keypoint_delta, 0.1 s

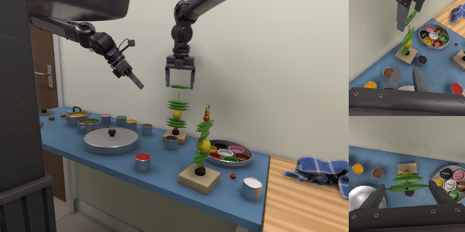R 31 111 899, 4 99 17, 98 0 -22, 94. L -132 119 859, 67 72 17, 24 0 -97, 25. Base. Camera 1188, 2 27 96, 100 -7 0

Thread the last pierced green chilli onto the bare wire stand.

R499505500505500500496500502 L500500501 B500500500
